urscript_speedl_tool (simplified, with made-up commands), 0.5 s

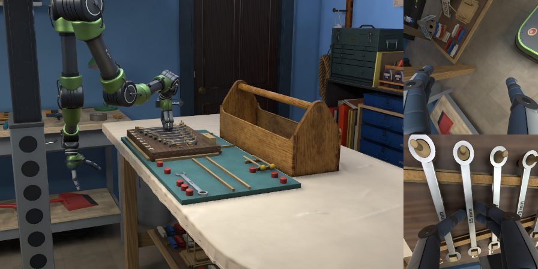R -163 497 2178, 4 99 -9, 36 -10 -93, 17, tips 0 -18 145, 12 16 147, -12 16 147. L -574 783 2321, 49 84 22, -52 49 -70, 126, tips 0 75 145, 12 -74 147, -12 -74 147. Base. Camera 1528, 0 23 97, 100 0 0

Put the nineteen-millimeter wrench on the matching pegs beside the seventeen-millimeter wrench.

right: speedl(in_tool([0.000, 0.002, -0.031, 0.00, 0.00, 0.00]), a=5)
right: rq_move(213)
right: set_thumb([0.000, -0.003, 0.002])
right: set_index([0.000, 0.003, 0.000])
right: set_middle([0.000, 0.003, 0.000])
left: speedl(in_tool([0.000, 0.000, 0.000, 0.00, 0.00, 0.00]), a=5)
left: rq_move(0)
left: set_thumb([0.000, 0.000, 0.000])
left: set_index([0.000, 0.000, 0.000])
left: set_middle([0.000, 0.000, 0.000])
set_base([0.000, 0.000, 0.000])
